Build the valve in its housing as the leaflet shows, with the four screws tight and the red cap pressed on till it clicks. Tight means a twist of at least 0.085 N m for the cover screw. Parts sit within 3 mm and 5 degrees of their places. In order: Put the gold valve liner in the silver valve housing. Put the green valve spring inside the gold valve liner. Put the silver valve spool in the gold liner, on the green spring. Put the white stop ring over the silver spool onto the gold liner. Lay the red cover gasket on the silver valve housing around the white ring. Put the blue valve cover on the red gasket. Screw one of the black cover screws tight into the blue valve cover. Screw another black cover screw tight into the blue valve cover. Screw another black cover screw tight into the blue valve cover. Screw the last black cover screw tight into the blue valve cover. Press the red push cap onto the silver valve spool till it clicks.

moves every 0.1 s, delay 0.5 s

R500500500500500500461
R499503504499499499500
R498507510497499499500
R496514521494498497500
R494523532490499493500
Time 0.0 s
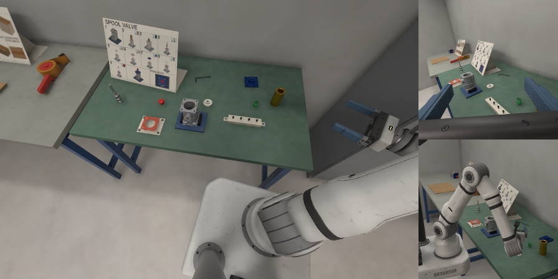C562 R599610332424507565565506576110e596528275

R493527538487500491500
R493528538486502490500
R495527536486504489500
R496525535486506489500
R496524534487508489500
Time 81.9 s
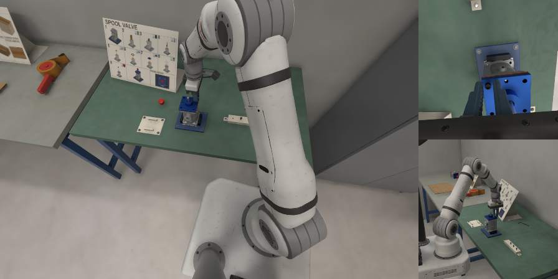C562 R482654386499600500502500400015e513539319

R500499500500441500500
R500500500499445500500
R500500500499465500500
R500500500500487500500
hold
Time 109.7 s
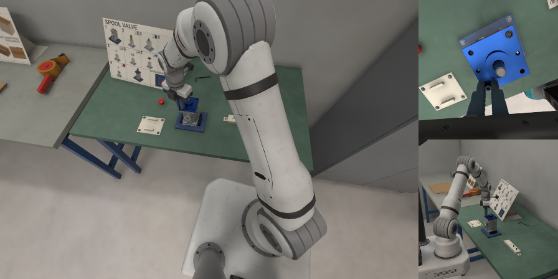C562 R466654374499600499573500432008e505538313

R499500500500559499500
R499500500501559500500
R499500500501559500500
R499500500500559500500
R499500500500559500500
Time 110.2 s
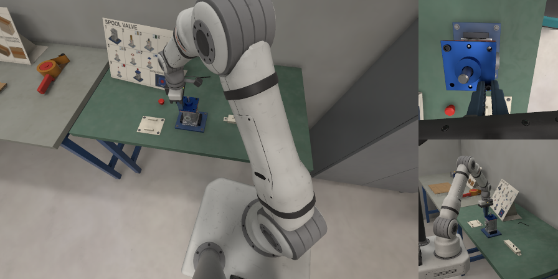C562 R466654374500600499472499404008e505538313

R499500500500559499500
R499500500500559499500
R499500500500559500500
R499500500500559500500
R499500500500559500500
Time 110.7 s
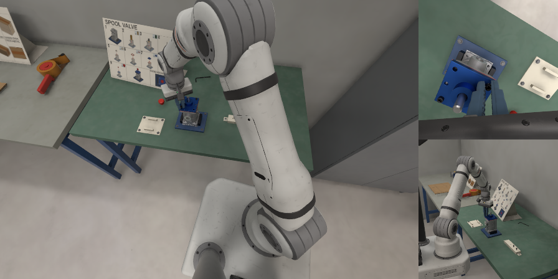C562 R466654374499600500402499482008e505538313

R499500500501559500500
R499500500500559499500
R499500500500559499500
R499500500500559500500
R499500499501559500500
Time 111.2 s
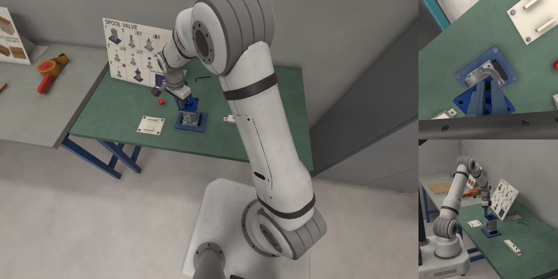C562 R466654374500600499440500580008e505538313

R499500499501555500500
R499500499500534500500
R499500499499512500500
hold
R499500499500500500500
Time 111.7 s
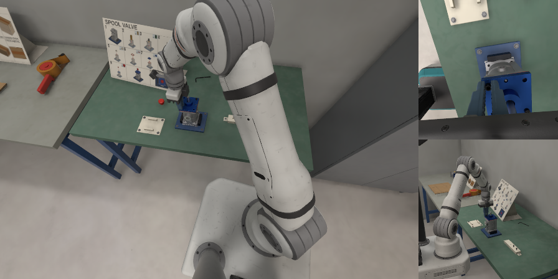C562 R466654374499600499535501594008e505538314

hold
hold
R500500500500500500500
hold
hold
hold
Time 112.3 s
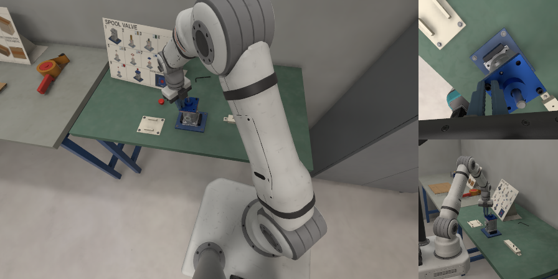C562 R466654374500600500570500571008e505538313

R500500499500495500514
R499500499500488501506
R499500499500472501500
R500500500500457500500
R501500500500447500500
R500499500499443501500
R500499500499441501500
R500500500500440501500
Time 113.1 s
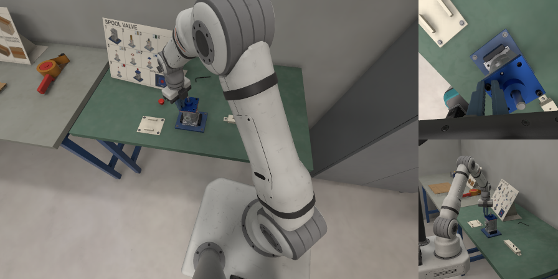C562 R465655374499600500560501580014e505538313

R500500500500440500500
R500499500500440500500
R500499500500441501500
R500499500500441501500
R500500500500440501500
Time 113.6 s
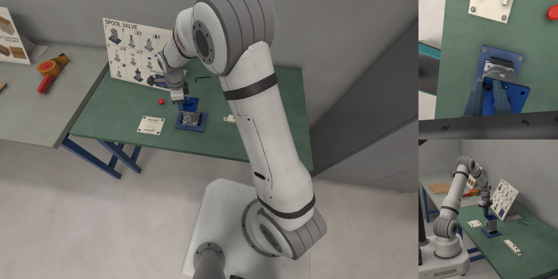C562 R465654374499600499463500593014e505538313

R500500500500440500500
R500500500500441500500
R500499499500441501500
R500499499500440501500
R500499500500440500500
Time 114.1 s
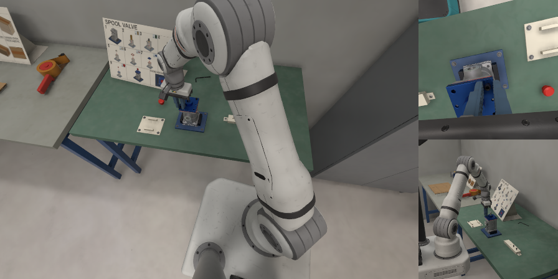C562 R465654374499600500400499507014e505538313

R500500500500440500500
R500500500500441500500
R501499500500441501500
R500499500500440501500
R500500500500440500500
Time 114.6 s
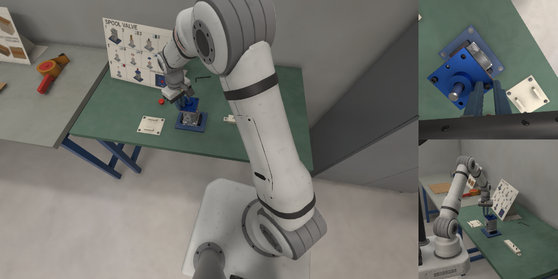C562 R465654374499600500450500413014e505538313

R500500500500441500500
R500499500500441501500
R500499500500440501500
R500499500500440501500
R500500500500445500500
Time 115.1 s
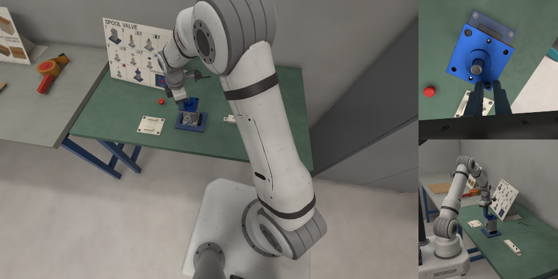C562 R465654374499600500556500417014e505538313

R500500500500465500500
hold
hold
hold
R500499500500505500486
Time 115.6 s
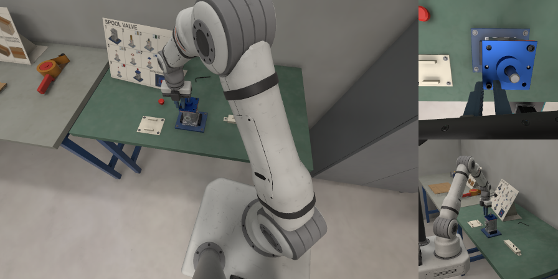C562 R466654374499600500599501514014e505538313

R500499500500512500500
R500500500500527500500
R499500499500542500500
R499500500500553499500
R499500500500558499500
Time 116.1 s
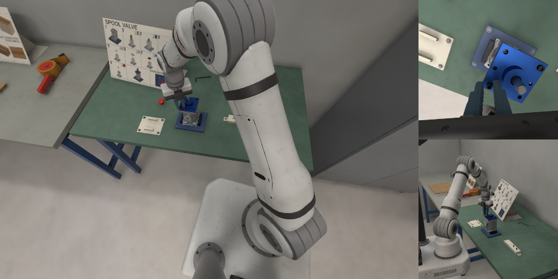C562 R465654374499600500594501533014e505538313

R499500500501560500500
R499500500501560500500
R499500500500559499500
R500500500499559499500
R500500500500560500500
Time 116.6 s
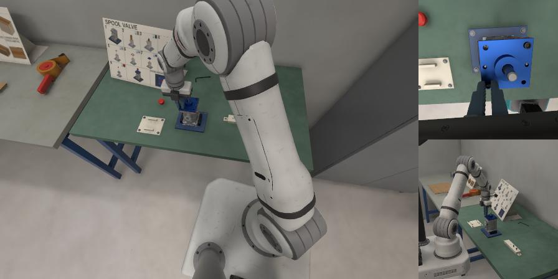C562 R466654374500600499594500465008e505538313

R500500500500560500500
R500500499500560499500
R500500499500560499500
R500500499500559500500
R500500499500559500500
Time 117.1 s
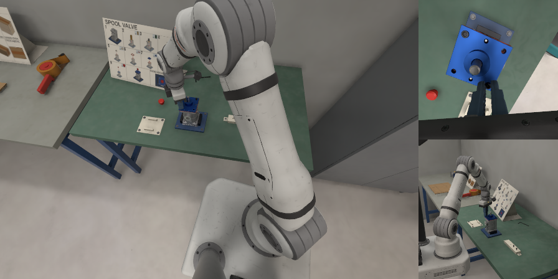C562 R466654374500600500509500400008e505538313

R500500499499560500500
R500500499499560500500
R499500498500559499500
R499500498500559499500
R499500498500560500500
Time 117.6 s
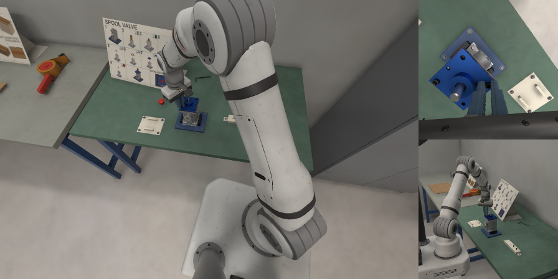C562 R466654374499600500414500448008e505538313

R499500499500560500500
R499500499500560500500
R498500499500560500500
R498500499500559500500
R498500499500559500500
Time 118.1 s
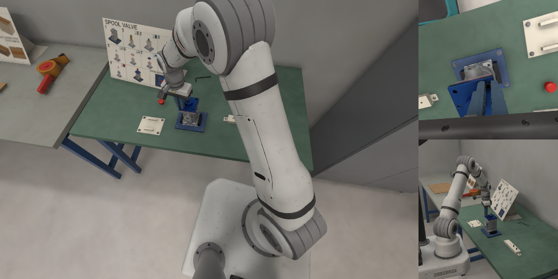C562 R466654374500600500416500555008e505538313

R498500499500560500500
R498500500500556500500
R498500500500535500500
hold
hold
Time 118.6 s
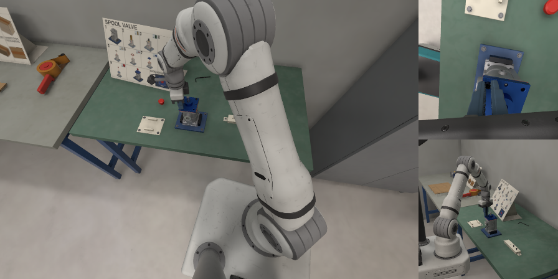C562 R466654374500600500501500600008e505538313

hold
R500500500500500500500
hold
hold
hold
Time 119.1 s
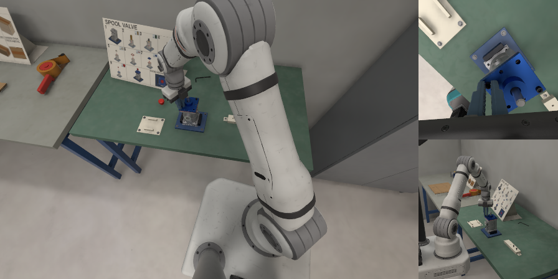C562 R466654374500600499570501571008e505538313

R499500500500495500514
R499500500500488501507
R499500500500473501500
R499500500500457500500
R500500500500447500500
R500500500500442501500
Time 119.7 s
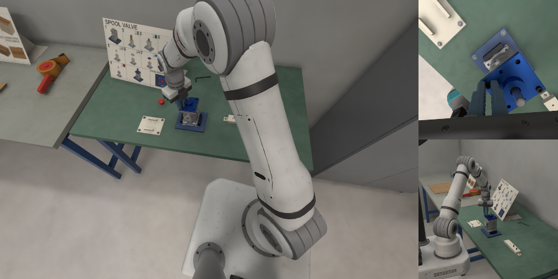C562 R466654374500600499570501572008e505538313

R500500500500441501500
R500500500500441501500
R500500500500440501500
R500499500500440500500
R500499500500441500500
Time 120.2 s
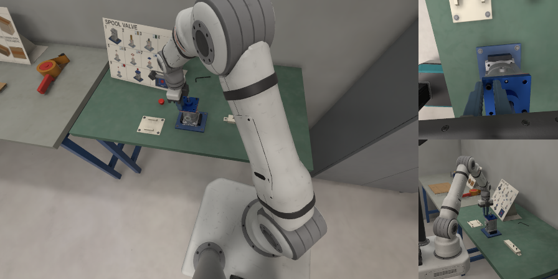C562 R466654374500600500495500600015e505538313

R500500499499441500500
R500500500499440501500
R500500500500440501500
R500500500500441501500
R500499500500441500500
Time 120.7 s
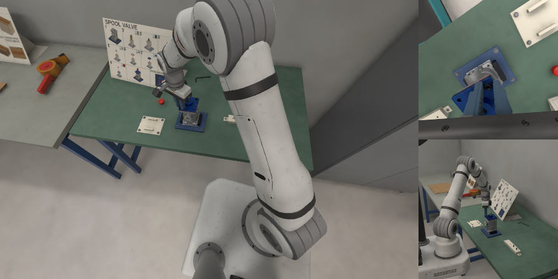C562 R466654374500600500408500540015e505538313

R500500500500440500500
R500500500500440501500
R500500500500441501500
R500499500500441500500
R500500500500440500500
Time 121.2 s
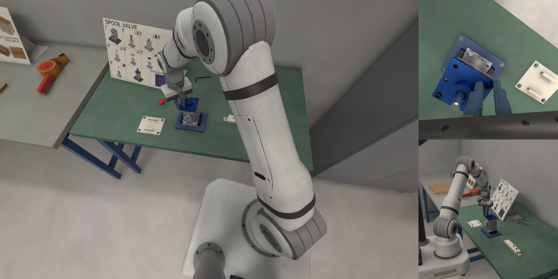C562 R466654374500600500424499435015e505538313

R500500500500440501500
R500500500500441501500
R500499500500441501500
R500500499500440500500
R501500500500440500500
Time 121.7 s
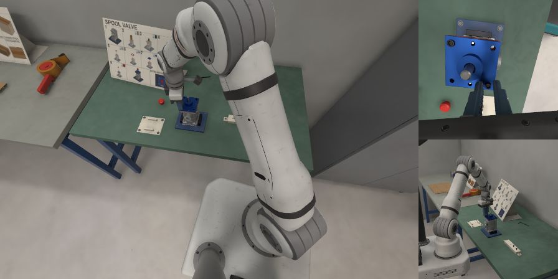C562 R465654374500600500526500403015e505538313

R500500500500441501500
R500499500500445501500
R500499500500465500500
hold
hold
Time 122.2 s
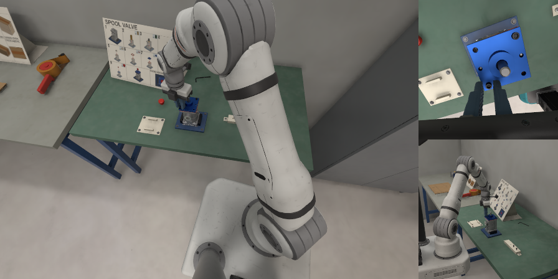C562 R466654374500600500598500481015e505538313

hold
R500500499500504501485
R500500500500511500500
R500500500500527500500
R499500500500543500500
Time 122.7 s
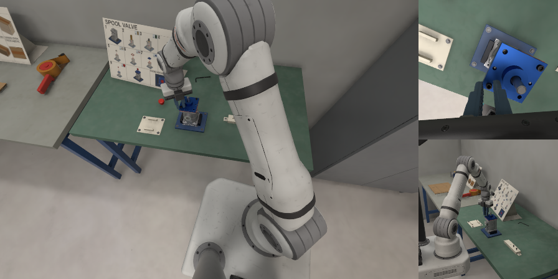C562 R466654374500600500594500533015e505538313

R499500500500554500500
R499500500500558499500
R499500500500559499500
R499500500500560499500
R499500500500560499500
